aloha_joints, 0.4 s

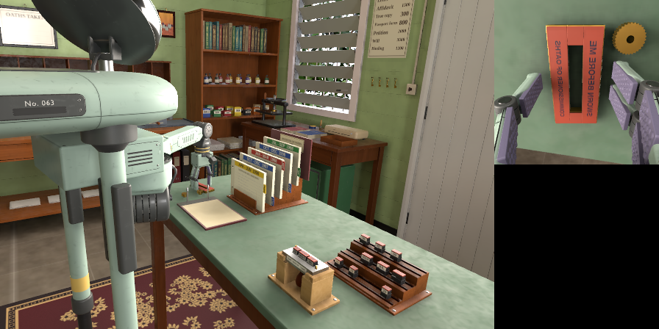R joints -66 92 84 48 92 96 106, 734 459 23, 0 0 -100, -100 -4 0, 72. Torso joints 578. Base. Camera -141 -730 534, 67 69 -27, 73 -69 4
[-1.155, 1.609, 1.470, 0.845, 1.612, 1.669, 1.843, 0.60, 0.578, 0.000, 0.000, 0.000]

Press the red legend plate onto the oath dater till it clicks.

[-1.156, 1.608, 1.470, 0.844, 1.613, 1.669, 1.844, 0.27, 0.578, 0.000, 0.000, 0.000]
